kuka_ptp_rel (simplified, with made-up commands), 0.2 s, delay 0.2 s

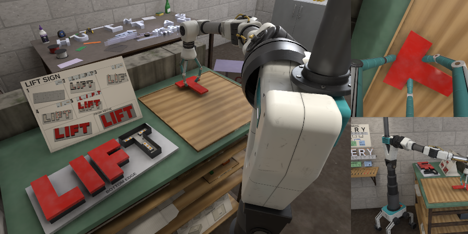R joints 38 80 -46 38 -89 78 -7, 365 -809 895, 0 0 -100, -78 63 0, 63, tips 0 -41 199, 32 19 199, -30 19 199. Torso joints 434. Base. Camera 98 352 1549, 23 -76 -60, -96 -27 -3

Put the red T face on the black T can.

PTP_REL {A1 -0.06, A2 1.11, A3 0.04, A4 1.94, A5 0.25, A6 0.56, A7 1.17}
GRIP(48.5)
